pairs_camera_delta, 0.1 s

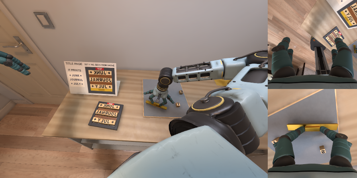R 156 79 644, 0 64 77, -92 -30 24, 36, tips 19 -26 131, 19 26 131, -19 94 113, -19 -94 113. L -438 -41 319, 0 64 77, 81 -45 38, 112, tips 19 66 131, 19 -66 131, -19 -66 131, -19 66 131. Base. Head -36 50. Camera 601, 0 -64 -77

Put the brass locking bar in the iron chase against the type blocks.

R: position x=-45 y=+2 z=-26 rotation rx=-0.1 ry=-1.3 rz=-1.5 grip=-15 thumb thumb_x=+0 thumb_y=+5 thumb_z=-1 index index_x=+0 index_y=-9 index_z=-2 middle middle_x=+0 middle_y=+0 middle_z=+0 ring ring_x=+0 ring_y=+0 ring_z=+0 | L: position x=+0 y=+0 z=+0 rotation rx=+0.1 ry=+0.0 rz=+0.0 | base forward=+0 left=+0 turn_left=+0.0
